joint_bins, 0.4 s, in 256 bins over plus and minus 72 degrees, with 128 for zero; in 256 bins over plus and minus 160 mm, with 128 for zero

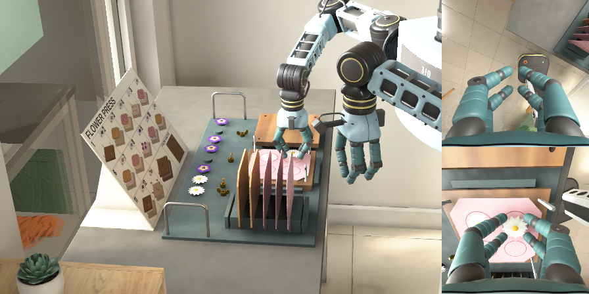R joints 77 90 -99 137 -106 76 75, 310 -308 59, -1 0 -100, -90 43 1, 24, tips 19 -20 131, 19 20 131, -19 22 131, -19 -22 131. L joints 114 65 -87 115 -70 108 -37, 392 260 316, 0 0 -100, 0 -100 0, 8, tips 19 12 131, 19 -12 131, -19 -12 131, -19 12 131. Torso joints 687. Base. Camera 931 1372 1028, -21 -86 -47, -96 27 -5

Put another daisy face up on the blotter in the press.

128 128 128 128 128 128 128 67 128 124 129 128 134 129 128 133 128 128 122 129 128 128 128 128 128 128 128 17 128 128 128 128 128 128 128 128 128 128 128 128 128 128 128 128
